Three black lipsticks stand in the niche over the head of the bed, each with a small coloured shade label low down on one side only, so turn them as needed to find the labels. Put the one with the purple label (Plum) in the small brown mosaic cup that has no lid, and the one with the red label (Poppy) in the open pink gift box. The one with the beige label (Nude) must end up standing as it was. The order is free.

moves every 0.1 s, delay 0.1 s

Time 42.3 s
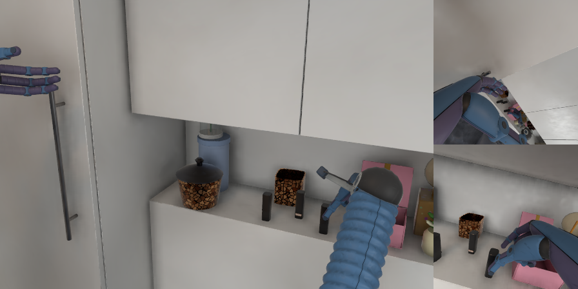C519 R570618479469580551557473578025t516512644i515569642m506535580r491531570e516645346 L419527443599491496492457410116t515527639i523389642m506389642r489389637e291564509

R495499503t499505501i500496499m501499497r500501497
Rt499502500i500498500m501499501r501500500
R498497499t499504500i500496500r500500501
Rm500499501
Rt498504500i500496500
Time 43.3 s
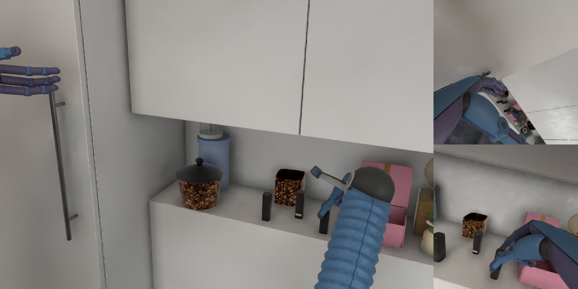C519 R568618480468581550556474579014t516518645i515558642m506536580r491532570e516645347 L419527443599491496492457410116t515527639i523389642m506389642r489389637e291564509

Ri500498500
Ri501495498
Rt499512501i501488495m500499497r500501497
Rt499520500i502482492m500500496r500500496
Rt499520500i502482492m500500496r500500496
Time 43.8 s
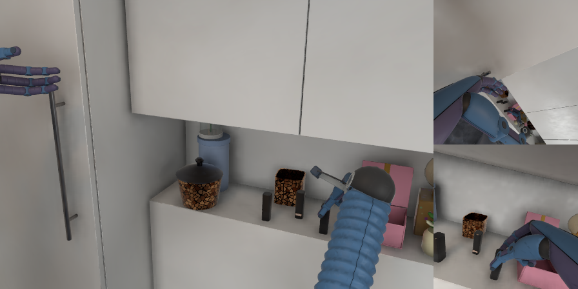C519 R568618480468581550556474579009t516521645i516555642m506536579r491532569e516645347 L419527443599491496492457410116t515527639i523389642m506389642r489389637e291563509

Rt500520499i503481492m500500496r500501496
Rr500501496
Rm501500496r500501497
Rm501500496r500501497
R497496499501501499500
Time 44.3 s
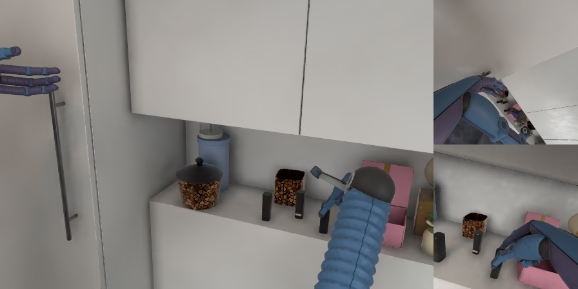C519 R568618480468581550556474579007t516524645i517555642m506537576r491533563e516645347 L419527443599491496492457410116t515527639i523389642m506389642r489389637e291563509

R496493497501502499500i501480491m500500496r500501497
R494489494501506498500
R491485491501510497500m500500496r500501498
R489483489502513496500
R488483488502516495500m501500496r500501499
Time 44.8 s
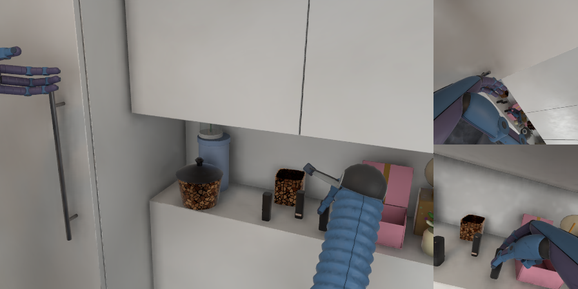C519 R567616479473581552561472574007t516524645i517555642m506537573r491534559e516645342 L419527443599491496492457410116t515527639i523389642m506389642r489389637e291563509

R486487487502517495500
R486489487503517494500
R486493488504517494500m500500496
R486496489505517493500
R486499489505516493500
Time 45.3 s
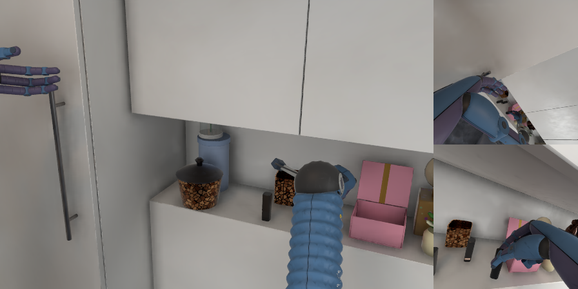C519 R563610473498579561577462552007t516524645i516555642m507537571r491536558e516647330 L418527443599491496492457410116t515527639i523389642m506389642r489389637e291564509

R487500490505515492500
R487501490505515491500
R487504491506515491500
R487505492507515491500
R489506492507514490500
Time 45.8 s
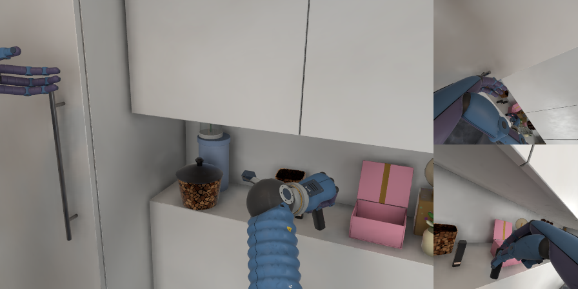C519 R558610467530570565581445521007t516524645i516555642m506538569r491536558e512655326 L419527443599491496492457410116t515527639i523389642m506389642r489389637e291564509

R489507493507513489500
R490509493508513489500
R491510494509512489500
R492511495509512488500
R492511495509511488500
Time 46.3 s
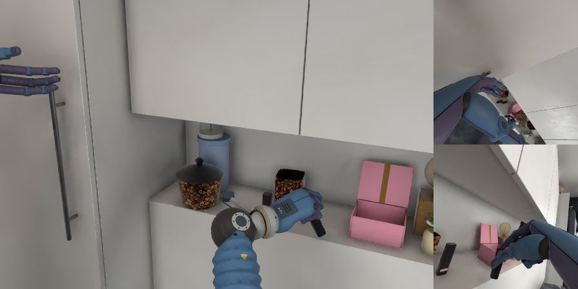C519 R554613463557551564571430493007t516524645i516555642m506538569r491536558e504671327 L419527443599491496492457410116t515527639i523389642m506389642r489389637e292564509

R493512496509511487500
R495512496509510487500
R496512497510509487500
R497512498510509487500
R497513500510509487500
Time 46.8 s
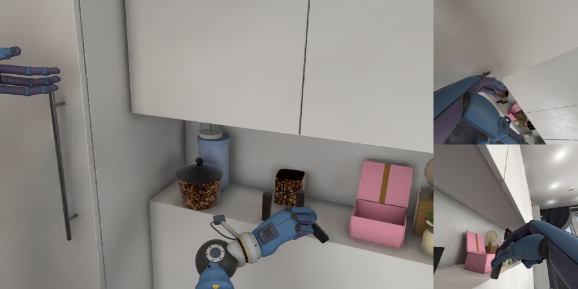C519 R553618461577525558550419468007t516524645i516555642m506538569r491536558e493687331 L419527443599491496492457410116t515527639i523389642m506389642r489389637e292564509

R498511501510509487500t499518499m500500497
R498510502510508487500
R498508502508507489500
R499505501506505493500
R499501500504503496500
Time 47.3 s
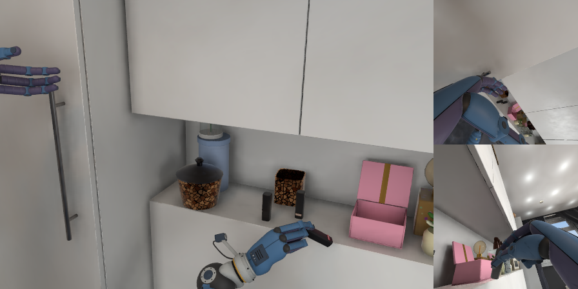C519 R552623461587499549527418450008t515524645i516555642m506538569r491536558e483697337 L419527443599491496492457410116t515527639i523389642m506389642r489389637e292563509

hold
R499498500500500499500
hold
hold
hold
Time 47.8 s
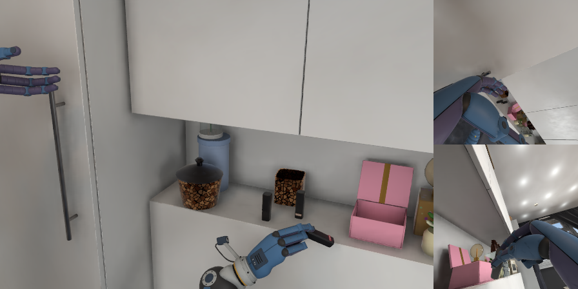C519 R553624461589492546521419445008t515524645i516555642m506538568r491536558e483697338 L419527443599491496492457410116t515527639i523389642m506389642r489389637e292563509

R499496497500499501500
R501493494498498502500
R505488490496497505500
R510482487494495509500
R514477488492493512500
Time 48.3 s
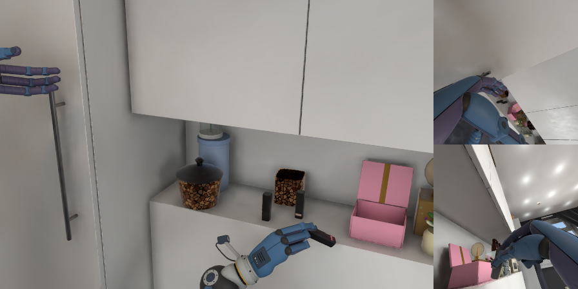C519 R554623459588497548526418448008t515524645i516555642m506538568r491536558e484696335 L419527443599491496492457410116t515527639i523389642m506389642r489389637e292563509

R518474491492493514500
R522471498492494515500
R526469506493495516500
R529467513493496517500
R532468518494497517500
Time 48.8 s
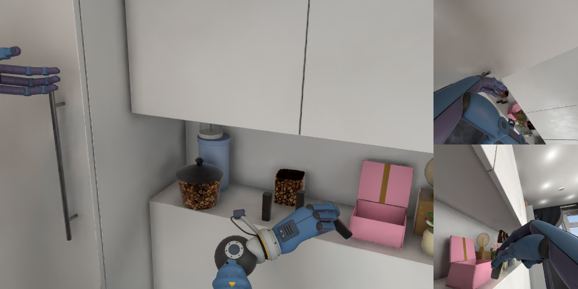C519 R565612457579526556551422464008t515524645i516555642m506538568r491536558e494686335 L419527443599491496492457410116t515527639i523389642m506389642r489389637e292564509

R533470521495498517500
R533474522496498516500
R527480519497498513500
R518487512498499509500
R509493507499500506500
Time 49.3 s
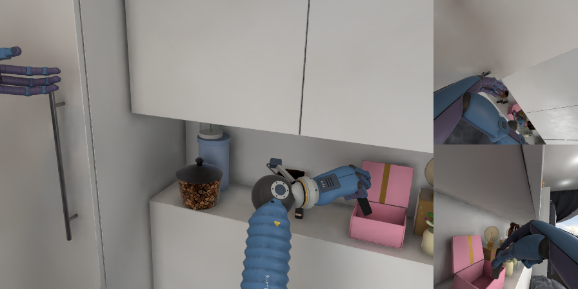C519 R581601467566550556572436472008t515524645i516555642m506538568r491536558e503669355 L419527443599491496492457410116t515527639i523389642m506389642r489389637e292563509

R503496503
R500497501
R499497500500500500500
hold
hold
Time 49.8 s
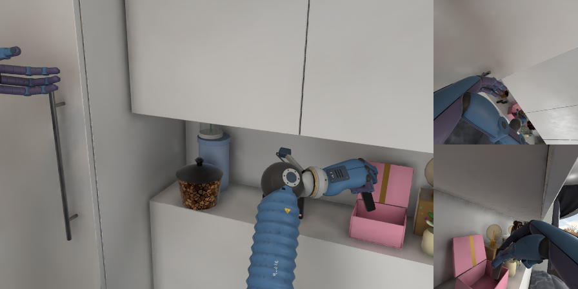C519 R585599470562556556577442474008t515524645i516555642m506538568r491536558e504666360 L419527443599491496492457410116t515527639i523389642m506389642r489389637e292563509

R498498499
R501499501499500501500
R505500505499500503500
R512504509499499507500
R520512513497499512500
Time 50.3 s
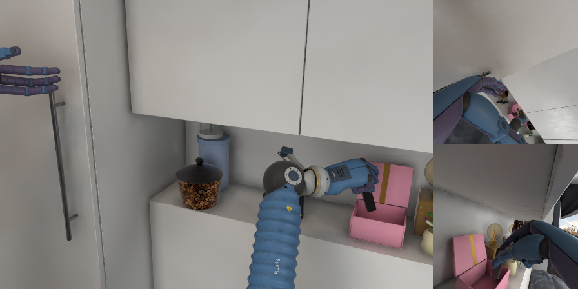C519 R586600471560558555578443474008t515524645i516555642m506538568r491536558e504665361 L419527443599491496492457410116t515527639i523389642m506389642r489389637e292563509

R523519514496500515500
R522525512497500516500
R518525507497500515500
R513521503498500512500
R508514501499500508500
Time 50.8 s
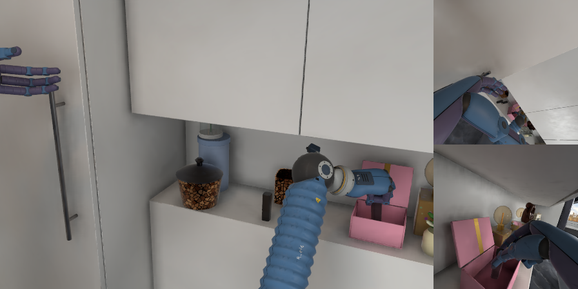C519 R597612478543574552590464478008t515524645i516555642m506538568r491536558e503659372 L419527443599491496492457410116t515527639i523389642m506389642r489389637e292563509

R504507500499500504500
R501501499499500502500
hold
R499498499
hold
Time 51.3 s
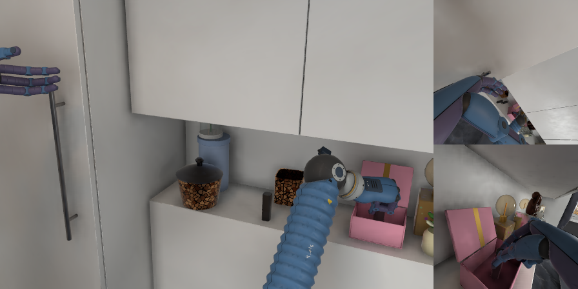C519 R600618478536578551593471478008t515524645i516555642m506538568r491536558e503658374 L418527443599491496492457410116t515527639i523389642m506389642r489389637e292563509

hold
Rt500509500i500490496m500500499
Rt499500500i500499500m500500499
Rt500499500i500501500m500500499
Rm500500499
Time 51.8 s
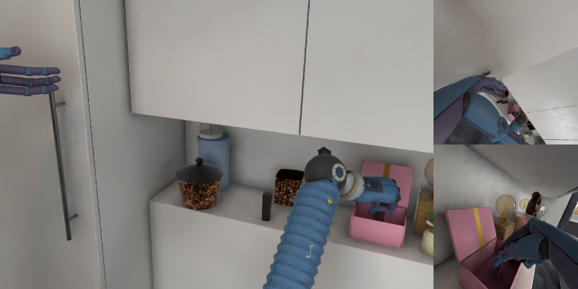C519 R600618478536578551593471478009t516523645i516556643m506538569r491536558e503658374 L419527443599491496492457410116t515527639i523389642m506389642r489389637e292563509

Rt500499500i501500499
Ri500500499
Rt499496500i500503500
Rt499496500i500503500
Rt499498500
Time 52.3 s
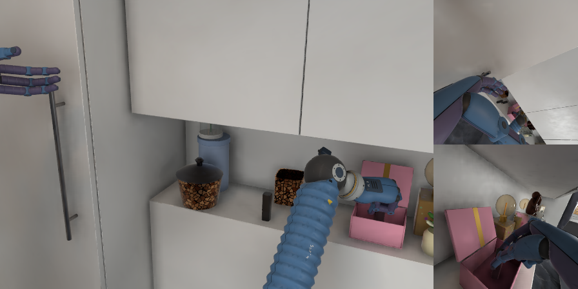C519 R600618478536578551593471478013t516521645i516559642m506538568r491536558e503658374 L419527443599491496492457410116t515527639i523389642m506389642r489389637e292563509

Ri499504500m501497504r500498505
R498497500i499503500m501500505r500498506
R497496502t499501499m500498508r500498507
R497493505501500499500m500499506r500499507
R498491508501500498500r500498506
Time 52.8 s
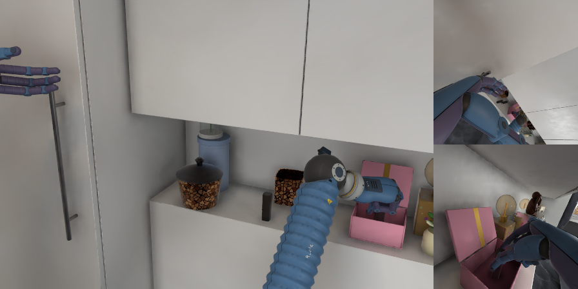C519 R600618478536578551593471478017t516518645i516563642m506537572r491533564e503658375 L419527443599491496492457410116t515527639i523389642m506389642r489389637e292563509

R496488512502500496500m500500503
R492485515503499494500
R483487515503498494500
R472490511502498495500
R462494508501498498500
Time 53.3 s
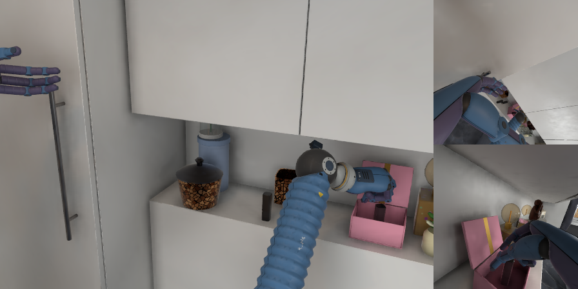C519 R597612485541574554591466478016t516519644i516564642m506537576r491531570e502658378 L419527443599491496492457410116t515527639i523389642m506389642r489389637e292563509

R454496504499498500500
R450498502498498502500
R448498501497498503500
R447498499497498504500t499497500i500503500
R447498498496498504500t499495500i500505500
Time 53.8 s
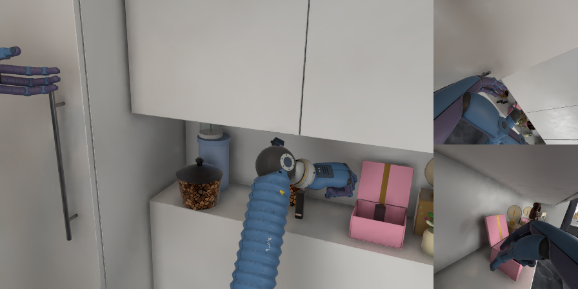C519 R573611488539574554592465482016t516519644i516564642m506537576r491531570e497666380 L418527443599491496492457410116t515527639i523389642m506389642r489389637e292563509

R447497497496497504500
R448498496497497504500m501500502
R450499497497497503500m501500502
R454500500498498503500
R463500502499498503500m500499502
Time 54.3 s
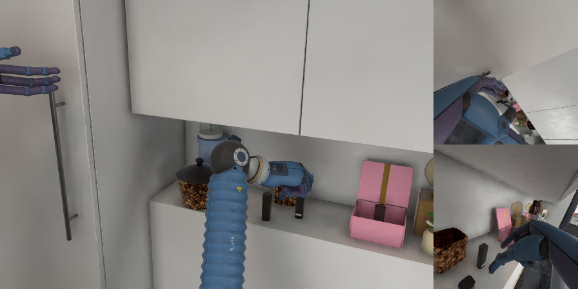C519 R546612486532579552595470488023t516514645i516568642m507536577r491531570e491672383 L419527443599491496492457410116t515527639i523389642m506389642r489389637e292563509

R475500503
R487499501499499502500
R493498500
hold
R498498500
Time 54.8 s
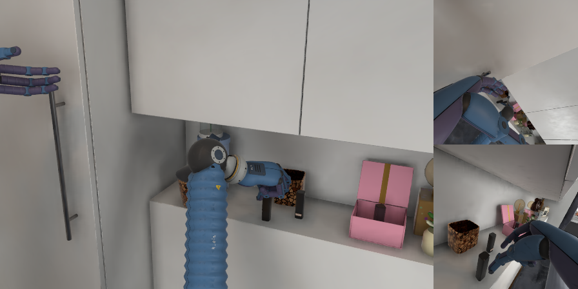C519 R534613487528581552596473490023t516514645i516568642m506536577r491531570e488674386 L419527443599491496492457410116t515527639i523389642m506389642r489389637e292563509

R498498500
hold
hold
R498499501
R497501503
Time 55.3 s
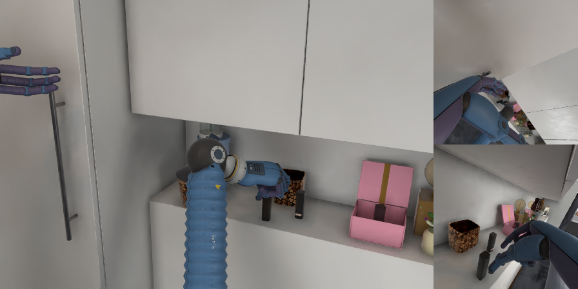C519 R534613488528581552596473490023t516514645i516568642m506536577r491531570e488674387 L418527443599491496492457410116t515527639i523389642m506389642r489389637e292563509

R496503507
R495506512
R496507515501499500500
R498506514
R500504511t498503500i499497500m500499503
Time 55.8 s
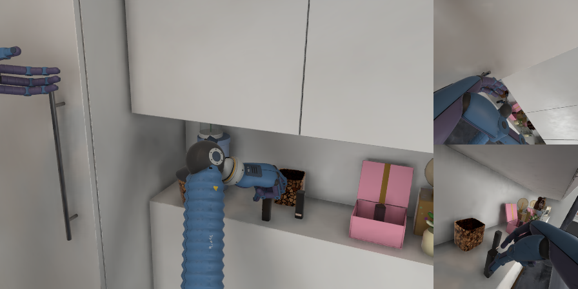C519 R533616493527581552596474491023t516514645i516568642m506536577r491531570e486675389 L419527443599491496492457410116t515527639i523389642m506389642r489389637e292563509

R500502507i500496499m500499502
R499500503t499500500i500499500m500499503
Rt499503500i500497500
Rt499504500i500496500
Ri500495500
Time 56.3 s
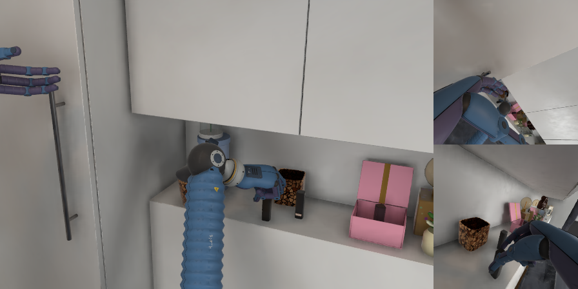C519 R533618496527581553596474491021t516515645i515565642m506535578r491531570e484675390 L419527443599491496492457410116t515527639i523389642m506389642r489389637e292563509

R499498500t499504500i500495500
Rt499504500i500495500
Rt498504500i500495500
R498497499t498504500i500495500
Rt499504500i500495500
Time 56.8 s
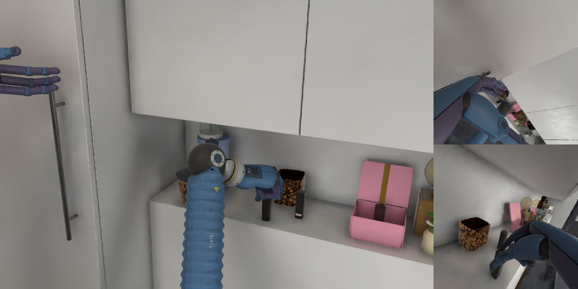C519 R534618497527581553596474491013t516519645i515558642m506536579r491531570e484675390 L419527443599491496492457410116t515527639i523389642m506389642r489389637e292563509

Rt499500500i500497500
Rt499507500i501493497m500499500r500500499
Rt499515500i501486493m501499497r500501496
Rt500522500i502481491m501500496
Rm500500496r500501496
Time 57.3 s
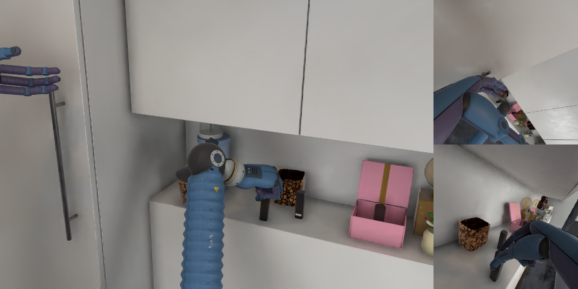C519 R533618496527581553596474491009t516521645i515554642m506536578r491532568e484675390 L419527443599491496492457410116t515527639i523389642m506389642r489389637e292563509

Rt499521499i503481492m500500496r500501496
Rm500500496
Rm500500496r500501497
Rr500501497
hold
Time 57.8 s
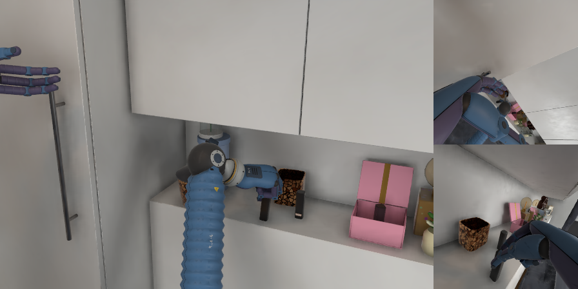C519 R533618496527581553596474491007t516524645i515555643m506537575r491533562e484675390 L419527443599491496492457410116t515527639i523389642m506389642r489389637e292563509

R498496499m501500496r500501497
R499494500501500499500
R499488501503499497500
R498482502505499494500
R499477504506498491500
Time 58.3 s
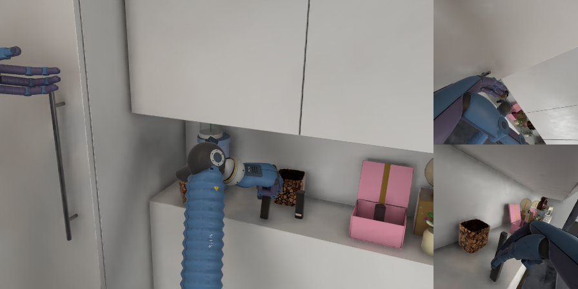C519 R534616497528579554596472491007t516524645i515555643m507537573r491535558e485675390 L419527443599491496492457410116t515527639i523389642m506389642r489389637e292563509

R500475507508497488500
R503474510509497486500
R506475513509496486500
R510476516508495487500
R513479519506495488500
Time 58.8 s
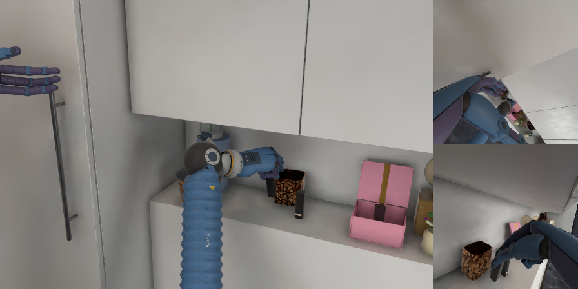C519 R536603502540564566588454491007t516524645i515555643m507537573r491535558e486674389 L419527443599491496492457410116t515527639i523389642m506389642r489389637e292563509

R512483517504496490500
R508488512503497494500
R504493507502498497500
R501496503
hold
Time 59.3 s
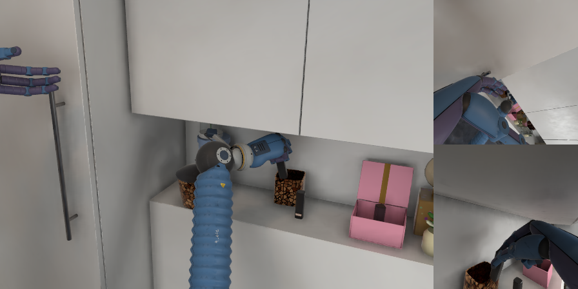C519 R542596510544553572581442493007t516524645i515555643m507537573r491535558e488671389 L419527443599491496492457410116t515527639i523389642m506389642r489389637e292563509

R498497500
hold
hold
hold
R500497501500499500500
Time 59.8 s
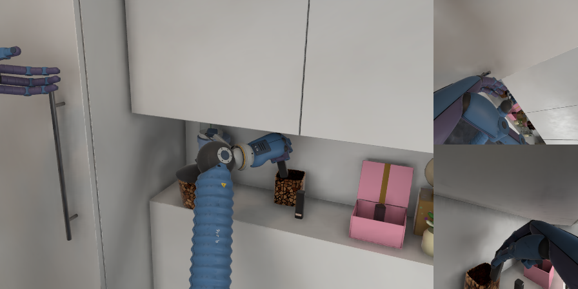C519 R543596511544553572581442493007t516524645i515555643m507537573r491535558e488671389 L419527443599491496492457410116t515527639i523389642m506389642r489389637e292563509

R502497504
R506498510499499500500
R510500517498498501500
R513505521496497503500
R513513522494498505500
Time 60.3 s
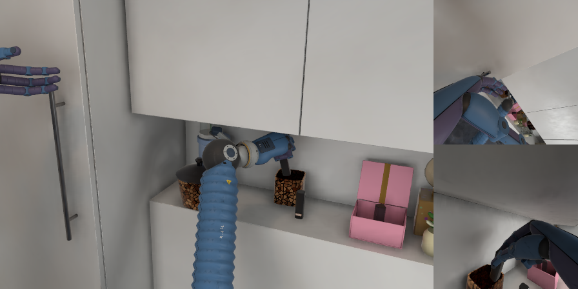C519 R546596515542554573582443495007t516524645i515555643m507537573r491535558e488668392 L419527443599491496492457410116t515527639i523389642m506389642r489389637e292563509

R513519519492499508500
R511523514490499510500
R508523509490500510500
R504522506491501509500
R502517504492501507500
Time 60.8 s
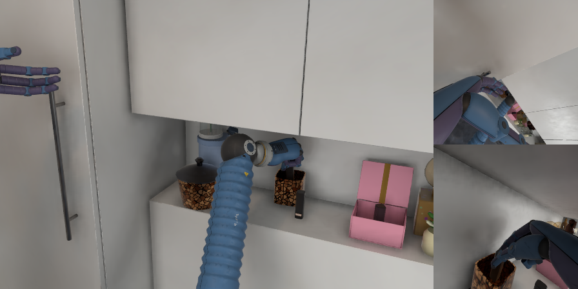C519 R552607524532569565589454505007t516524645i515555643m507537573r491535558e488662399 L419527443599491496492457410116t515527639i523389642m506389642r489389637e292563509

R500513502494501505500
R498509500496501503500
R497505500498500502500
R498501500499500501500
hold
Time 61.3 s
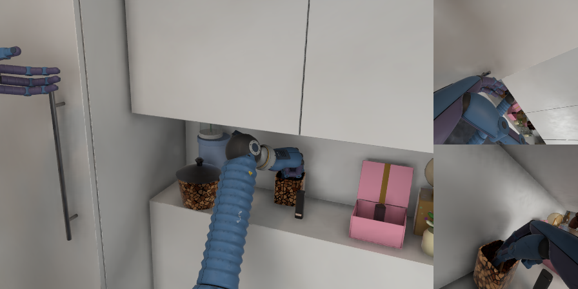C519 R553617525525579556593465508007t516524645i515555643m507537573r491535558e486661401 L419527443599491496492457410116t515527639i523389642m506389642r489389637e292563509

hold
Rt500514500i502484494m500500497r500501500
Rt500505500i501495498m500500499
Rt500499500i500500499m500499500r500499500
Ri500501500m501500500r500499500
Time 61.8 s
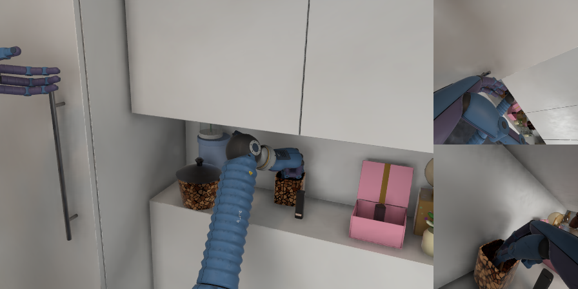C519 R553617525525579556593465508008t516523645i515556643m506537572r491536558e486661402 L419527443599491496492457410116t515527639i523389642m506389642r489389637e292563509

Rt499499500m500500499
Ri500501500m500500499
Rt499497500i500502499
Rt499495500i500504499
Rt499496500i500503500m501500500r500500501
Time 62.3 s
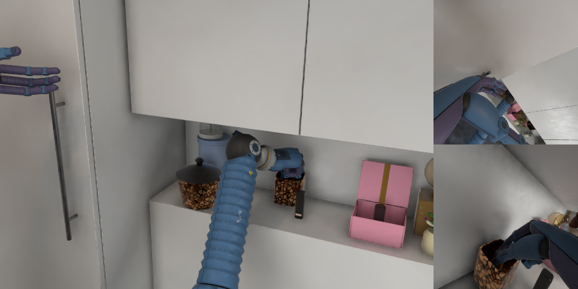C519 R553617525525579556593465508012t517521645i515558643m506537573r491535558e486661402 L419527443599491496492457410116t515527639i523389642m506389642r489389637e292563509

Rt499498500i500504500m500500502r500498505
Rt499500500m500498505r500498507
R498496499t498501500m500498505r500499507
R498494499501500499500t498502499m500498505r500499506
R497490500502500499500m500499505r500499505
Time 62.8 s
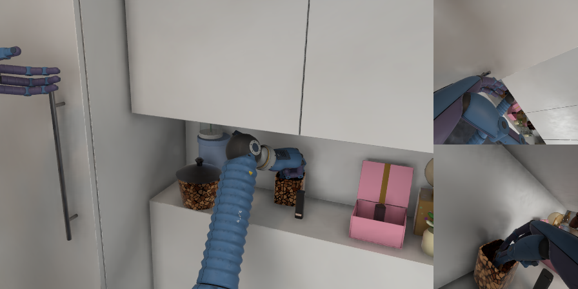C519 R553617525525579556593465508017t517518645i515563642m506536575r491533564e486661402 L419527443599491496492457410116t515527639i523389642m506389642r489389637e292563509

R497486499503500498500
R496483496504500497500m500500502
R495482491505500496500
R493483483506500495500
R490485476506500495500
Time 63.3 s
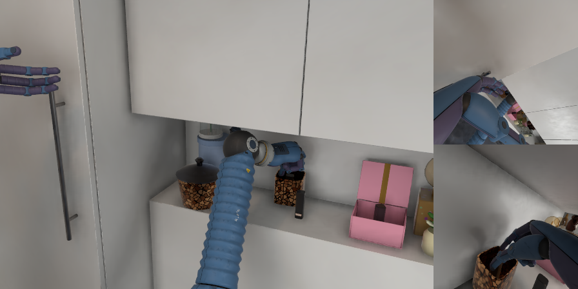C519 R552610524528574561592460506015t516520644i515564642m506536578r491532570e487661401 L419527443599491496492457410116t515527639i523389642m506389642r489389637e292563509

R486489468504500497500
R482490463502500498500
R478490459501500498500
R475489457
R475488457500499499500
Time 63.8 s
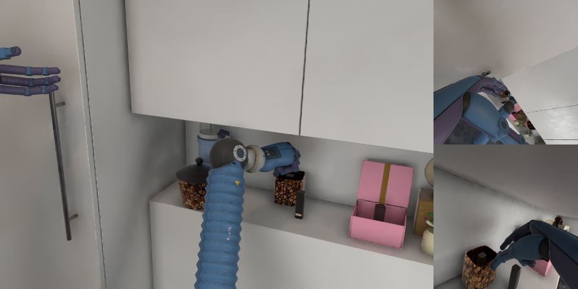C519 R545604507533568566589455502015t516520644i515564642m506536578r491532570e488671390 L419527443599491496492457410116t515527639i523389642m506389642r489389637e292563509

R476486458
R477483458500499500500
R476481457501500500500t499498500i500501500
R474480457502500500500t499494500i500505500
R474481457502499501500t499491500i500508500
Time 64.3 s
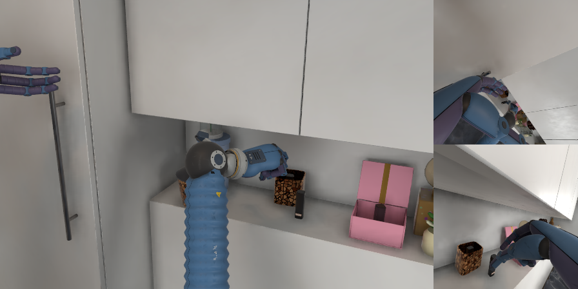C519 R532597485533566567588453503016t516519644i515564642m506536578r491532570e489676380 L419527443599491496492457410116t515527639i523389642m506389642r489389637e292563509

R474482458502499501500t499490499i500510500
R475485462502500501500t499489499i500510500m500499502
R481489471
R487493481501500500500
R493495491
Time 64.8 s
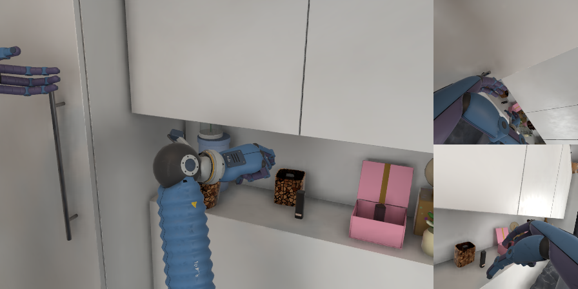C519 R521590466532563570589454501035t516506644i515577642m506534579r491532570e490679376 L418527443599491496492457410116t515527639i523389642m506389642r489389637e292563509

hold
hold
R498498499
hold
hold
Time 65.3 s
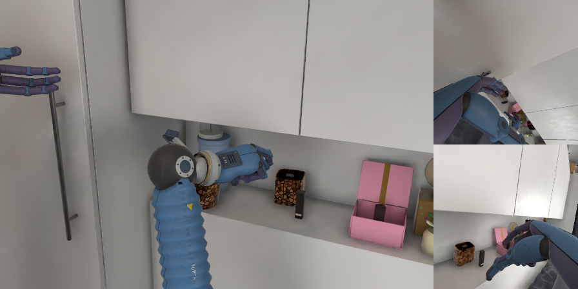C519 R519589463532563571589454501038t516503644i515579642m506534580r491532570e490679375 L419527443599491496492457410116t515527639i523389642m506389642r489389637e292563509

hold
hold
hold
hold
hold
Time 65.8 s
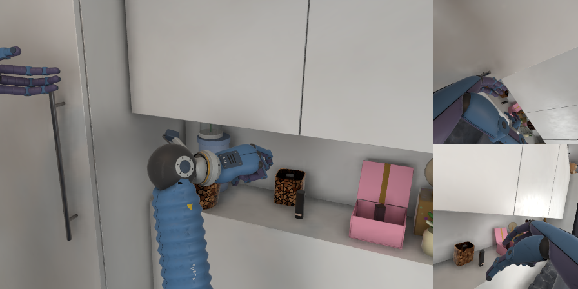C519 R519589462532563571589454501038t516503644i515579642m506534580r491532570e490679375 L419527443599491496492457410116t515527639i523389642m506389642r489389637e292563509

hold
hold
hold
hold
hold
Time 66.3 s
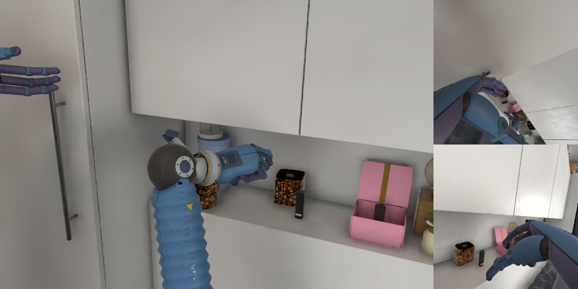C519 R519589462532563571589454501038t516503644i515579642m506534580r491532570e490679375 L419527443599491496492457410116t515527639i523389642m506389642r489389637e292563509

hold
